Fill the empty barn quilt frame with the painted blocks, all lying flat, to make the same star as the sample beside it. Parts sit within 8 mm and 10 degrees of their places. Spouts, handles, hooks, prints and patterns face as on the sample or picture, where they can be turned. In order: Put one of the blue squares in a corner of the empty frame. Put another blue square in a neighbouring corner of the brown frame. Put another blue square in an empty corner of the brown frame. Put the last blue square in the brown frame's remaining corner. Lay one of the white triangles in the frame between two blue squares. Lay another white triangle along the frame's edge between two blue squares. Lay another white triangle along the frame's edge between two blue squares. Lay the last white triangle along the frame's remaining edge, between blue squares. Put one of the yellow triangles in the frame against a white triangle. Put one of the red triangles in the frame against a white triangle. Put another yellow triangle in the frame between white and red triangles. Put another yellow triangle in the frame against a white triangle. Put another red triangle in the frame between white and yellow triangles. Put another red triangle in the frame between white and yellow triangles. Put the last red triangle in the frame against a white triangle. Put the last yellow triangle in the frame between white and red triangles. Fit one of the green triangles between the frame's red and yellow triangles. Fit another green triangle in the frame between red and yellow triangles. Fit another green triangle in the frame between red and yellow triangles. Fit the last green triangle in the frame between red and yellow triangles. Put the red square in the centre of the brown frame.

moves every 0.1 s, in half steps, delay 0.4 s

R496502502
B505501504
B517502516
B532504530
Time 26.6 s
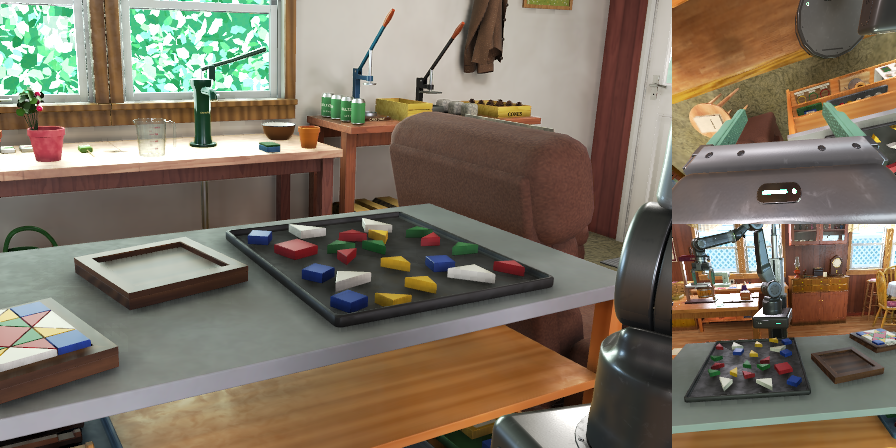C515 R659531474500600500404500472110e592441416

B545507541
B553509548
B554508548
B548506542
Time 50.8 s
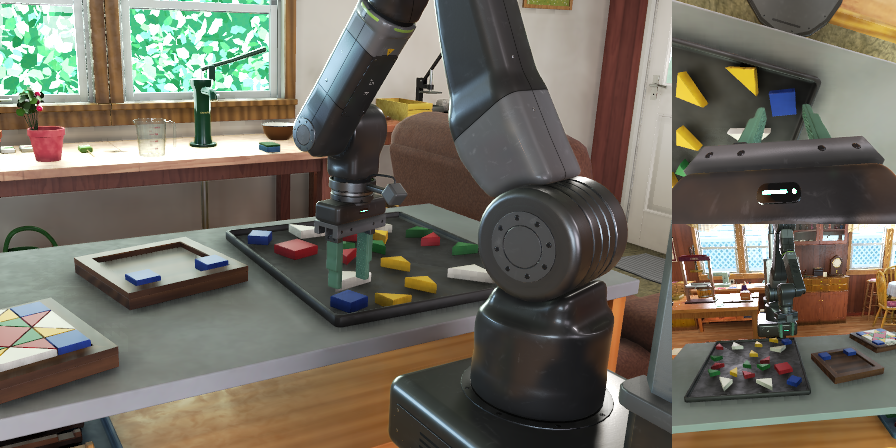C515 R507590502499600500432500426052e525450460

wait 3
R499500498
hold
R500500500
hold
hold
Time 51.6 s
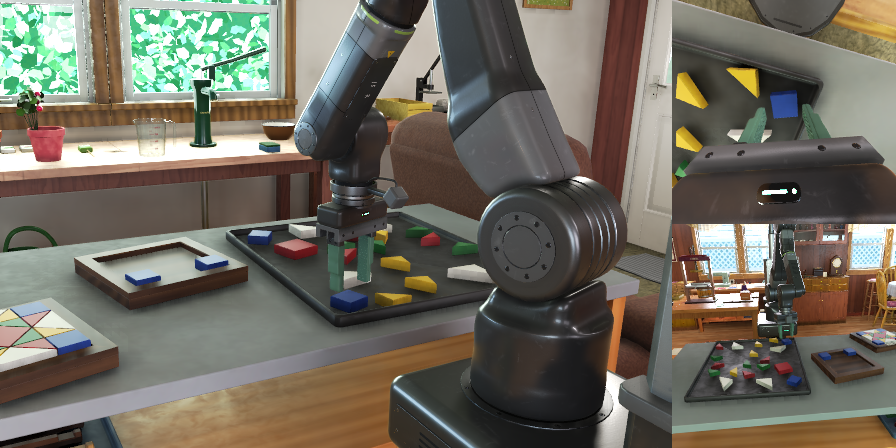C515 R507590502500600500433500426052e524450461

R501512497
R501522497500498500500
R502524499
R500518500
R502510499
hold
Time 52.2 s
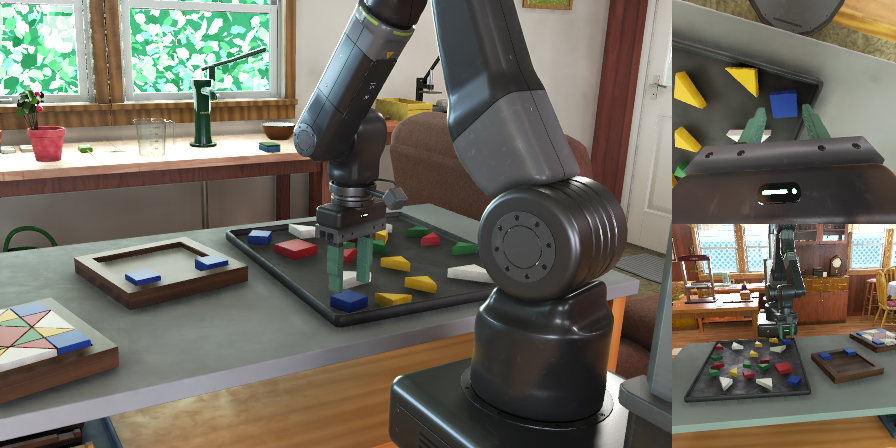C515 R507591502500600501433500426052e523451461

hold
R500500500500500500484
hold
hold
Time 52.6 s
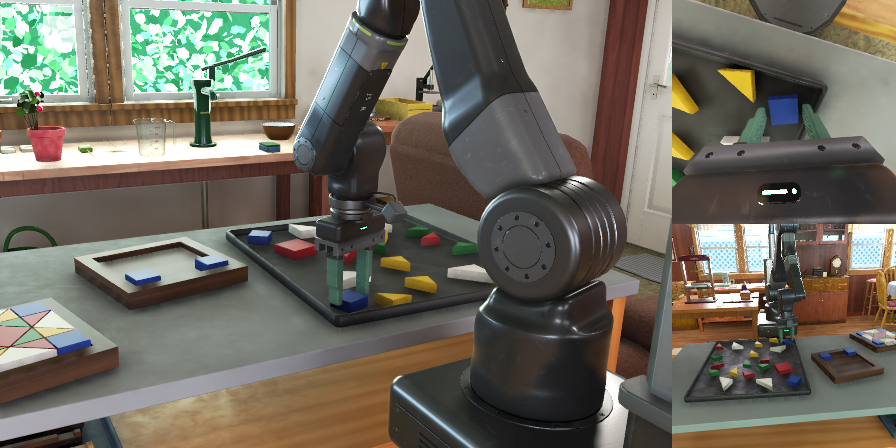C515 R507596502500600500433500426052e520453464

R501498497
hold
hold
R502498499500500500495
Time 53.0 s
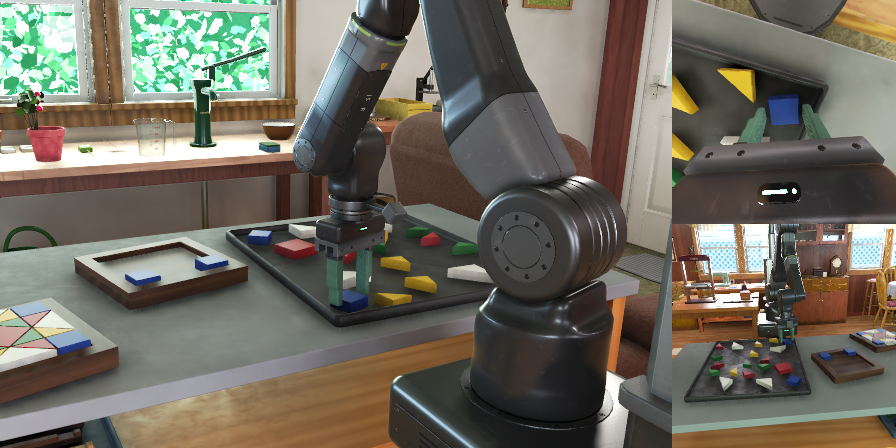C515 R507596502500600500433500426044e520453465

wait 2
R502488499
R500474500
R496460500500502500500
R486450504
R460452513500502500500
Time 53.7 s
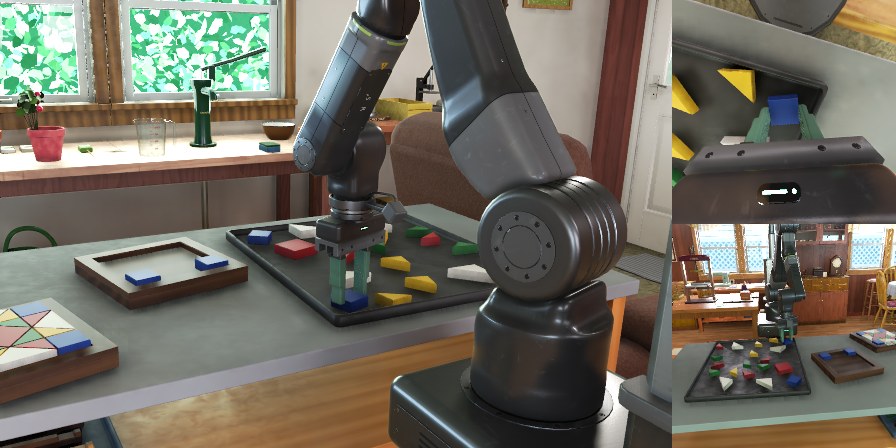C515 R507596502500600500433500426040e520453464

R433462521
R417478526500502500500
R410490529500504500500
R406498530
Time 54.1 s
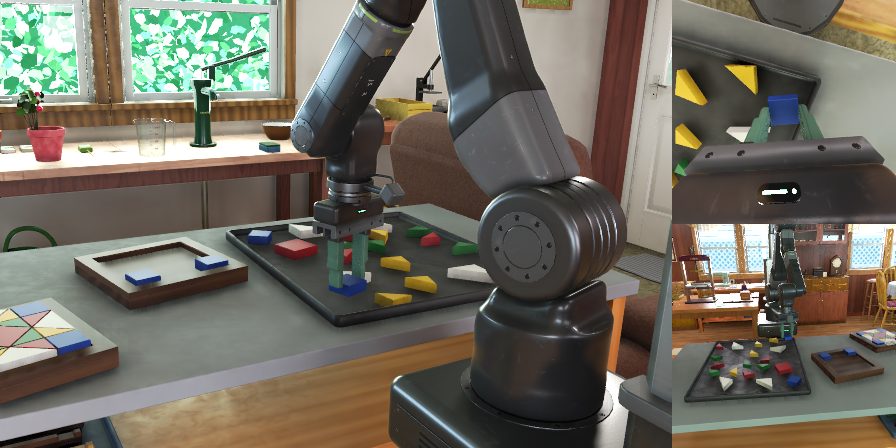C515 R505588502500600500433500426040e525450459

R406500530499502503500
R408500530499502503500
R409498531501504502500
R408498530
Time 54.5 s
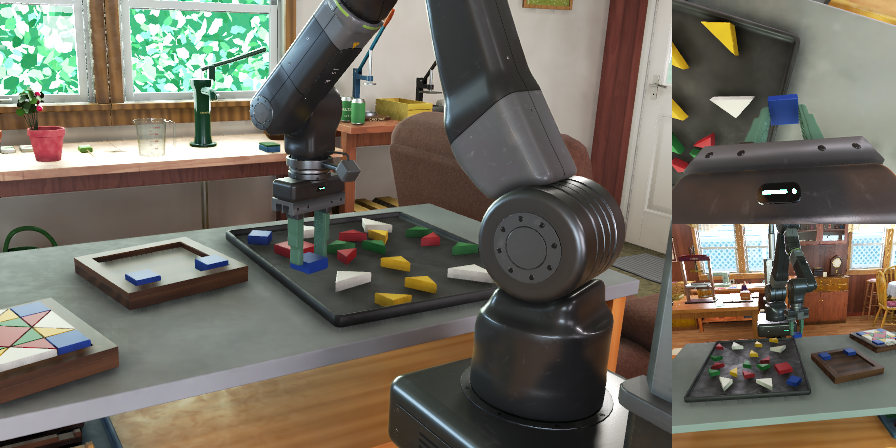C515 R488582508501600500431501428040e520451459

R408498530500502500500
R408498530500502500500
R408500530501502502500
R410498529501504502500
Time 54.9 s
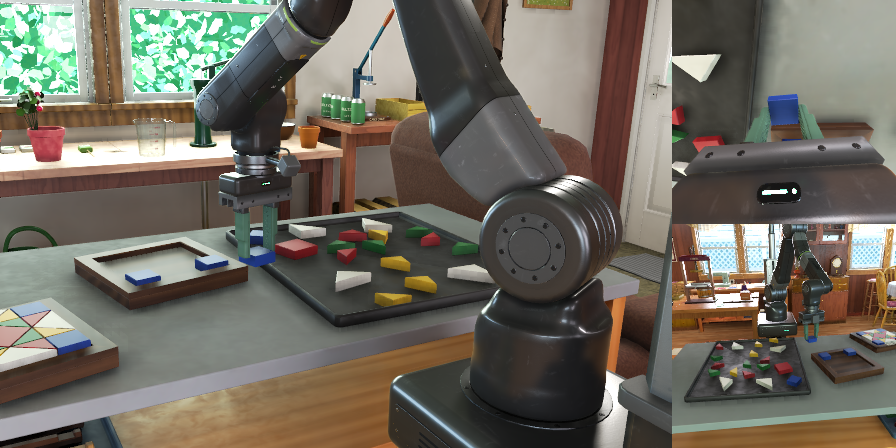C515 R467582515500600500429500429040e508459463

R410498529
R409498531501502502500
R409500531501504502500
R408500530
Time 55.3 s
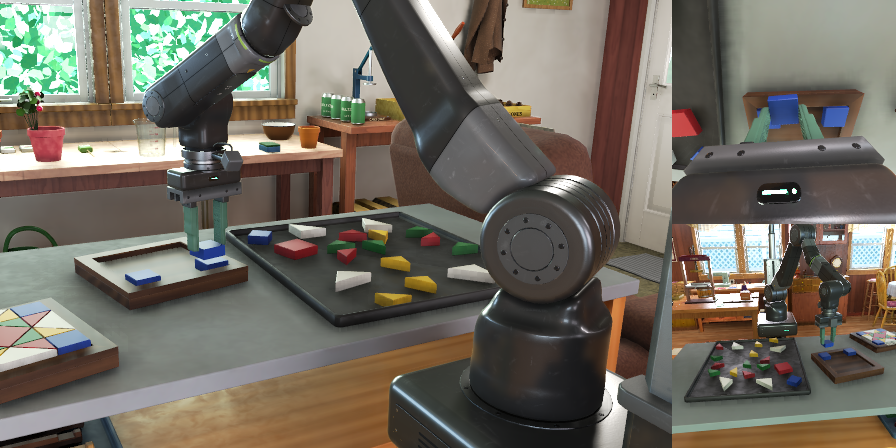C515 R446582522500600500428500430040e497468467

R412502528501502502500
R424504527501502502500
R438508523501502502500
R458512514501502502500
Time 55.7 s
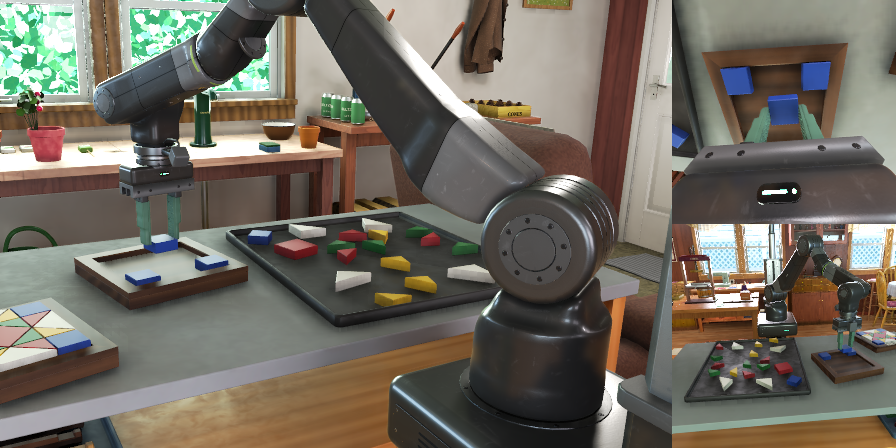C515 R425582528500600500426500432040e485481472

R478514505500502500500
R492508501500502500500
R498502501
hold
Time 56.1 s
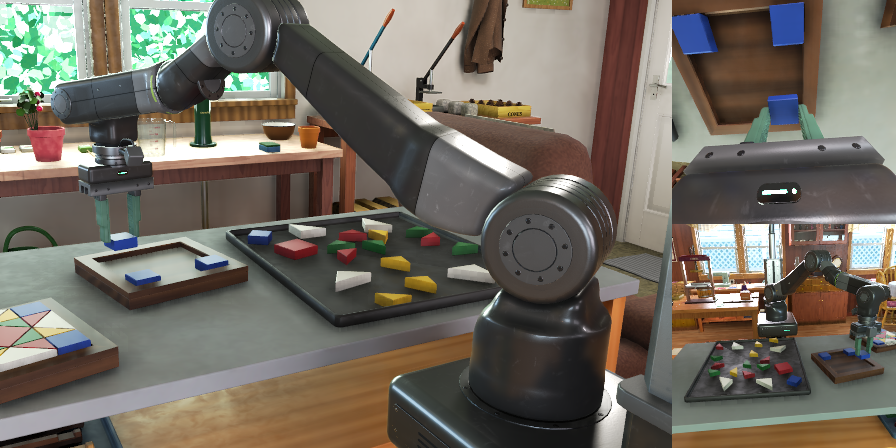C515 R408584534500600500425500433040e475499475

hold
hold
hold
R504498498
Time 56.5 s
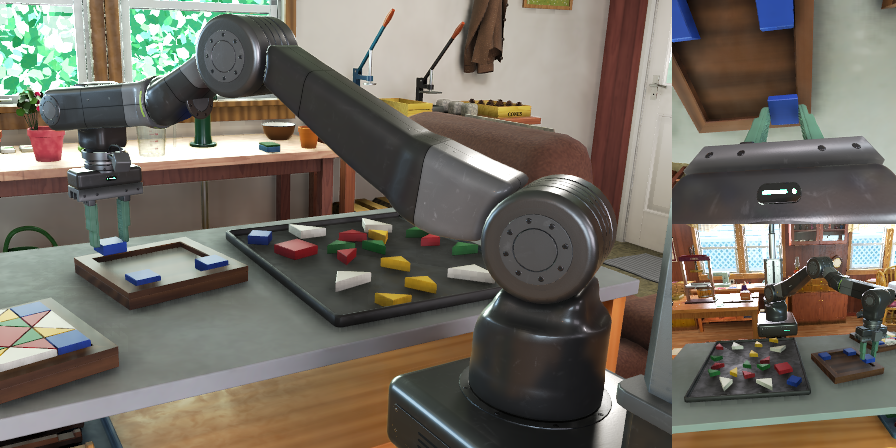C515 R404586535500600500424500434040e472504476

R506498499
hold
R504496498
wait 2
R502506499
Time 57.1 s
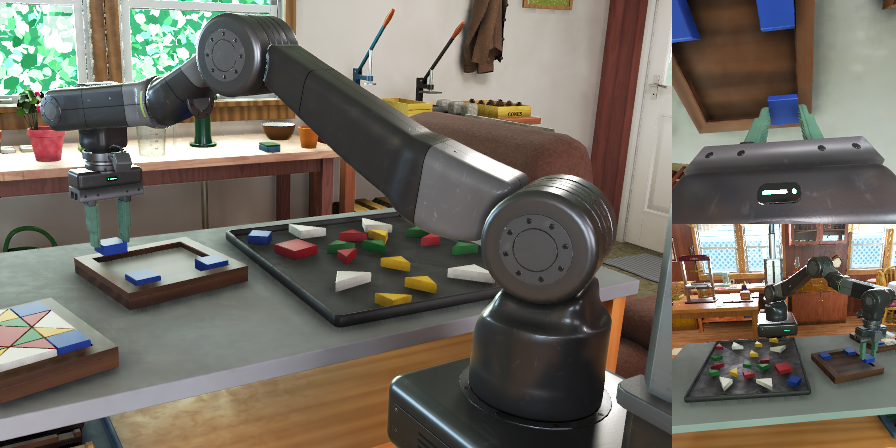C515 R405586535500600500424500434040e473504476

R503512501
R503518501
R504520498
R501518497
R497510499
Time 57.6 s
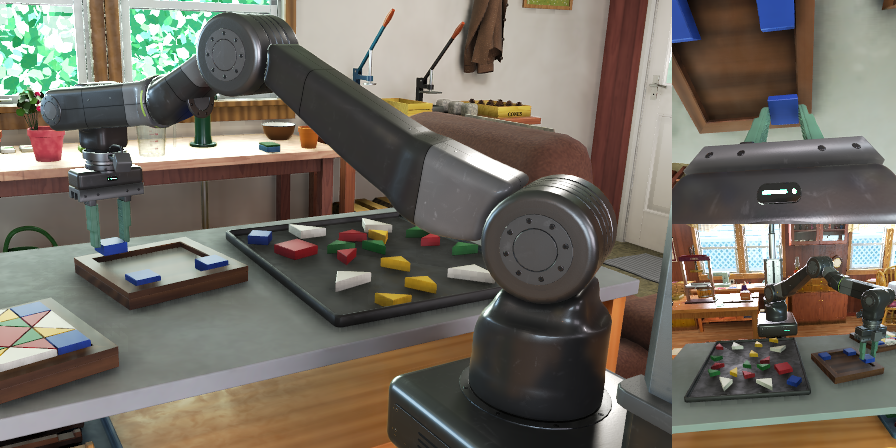C515 R405587535500600500424500434040e472504476

R498506501
R500502500
hold
R502498499
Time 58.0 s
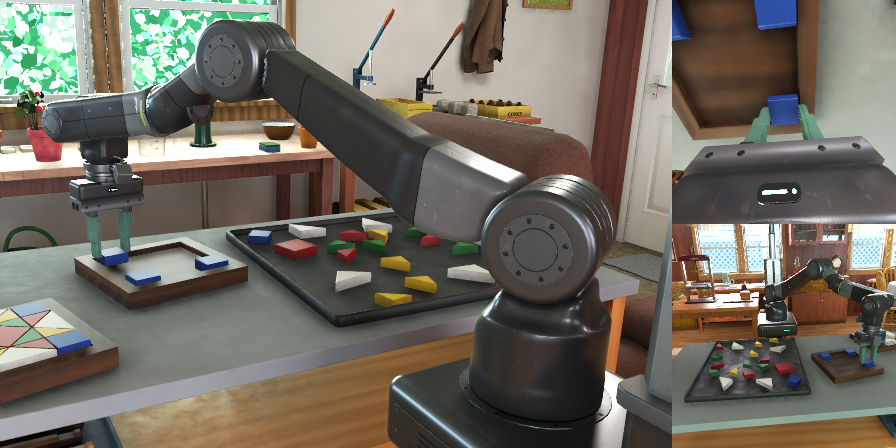C515 R405591535500600500424500434040e472506477

hold
hold
hold
R502498499501500502510
R502498499501500502505
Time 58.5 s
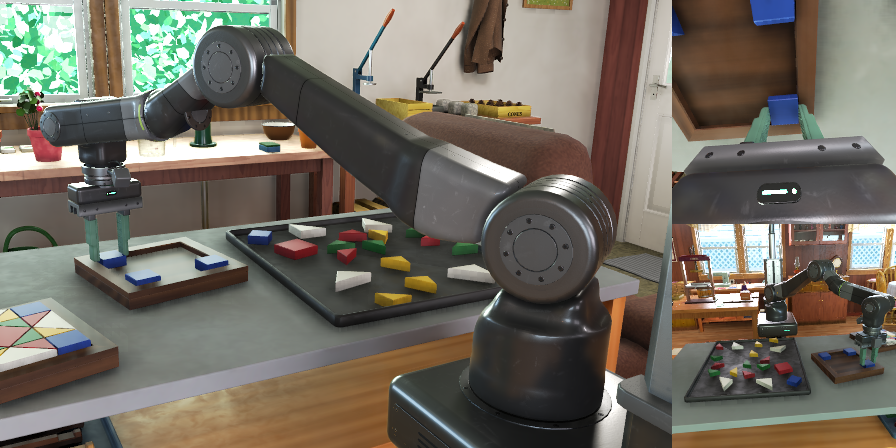C515 R404592535500600500424500434040e471507477

R504498498500500500500
hold
hold
hold
R504490498
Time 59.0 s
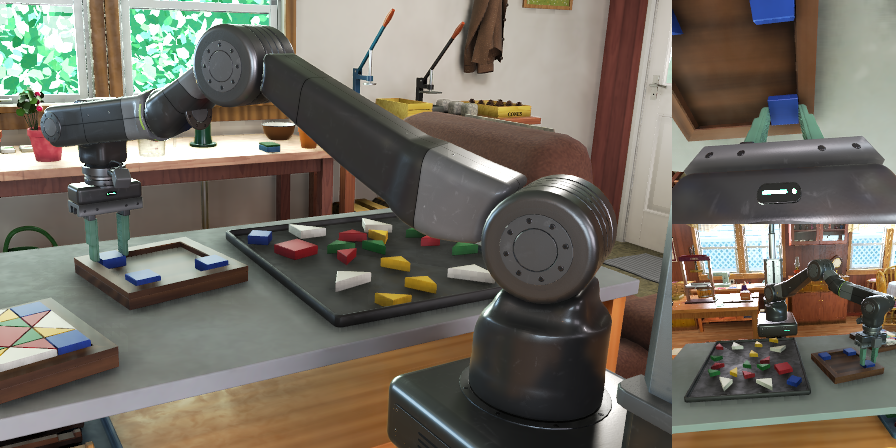C515 R404592535500600500424500434041e471507477

R504480500
R512472508500496500500
R527470521500492500500
R546474534500486500508
